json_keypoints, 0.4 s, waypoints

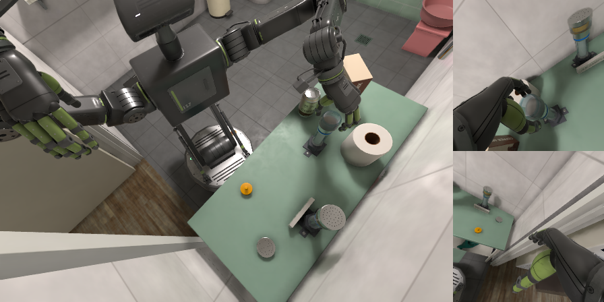R 276 -256 451, 0 0 -100, 100 0 0, 96, tips 15 -12 123, 21 106 124, 4 106 125, -13 107 122, -28 104 102. L 464 283 190, 1 -1 -100, -96 -29 0, 64, tips 15 -7 125, 23 -86 125, 6 -86 125, -10 -40 66, -21 -39 59. Camera 615 -92 743, -40 10 -91, 52 84 -14
{"right": {"points": [275.6, -256.1, 570.8, 217.6, -256.1, 450.8, 333.6, -256.2, 450.7], "thumb": [14.9, -12.0, 123.1], "index": [21.1, 105.6, 124.2], "middle": [3.9, 106.3, 125.3], "ring": [-12.5, 106.7, 121.6], "little": [-28.2, 104.4, 102.2]}, "left": {"points": [463.4, 284.1, 309.8, 423.9, 271.3, 189.7, 504.2, 295.5, 190.0], "thumb": [15.3, -7.0, 124.6], "index": [23.4, -85.9, 125.3], "middle": [6.1, -85.7, 125.0], "ring": [-9.8, -40.1, 65.6], "little": [-21.2, -39.3, 59.3]}}

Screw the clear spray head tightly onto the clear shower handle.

{"right": {"points": [276.4, -256.6, 570.5, 218.3, -256.4, 450.6, 334.3, -256.6, 450.5]}, "left": {"points": [465.0, 283.0, 309.1, 445.6, 244.6, 189.5, 483.9, 319.3, 188.7], "thumb": [15.3, -7.1, 124.6], "index": [23.3, -85.8, 125.4], "middle": [6.1, -85.8, 124.9], "ring": [-9.8, -40.1, 65.9], "little": [-20.8, -39.4, 59.7]}}
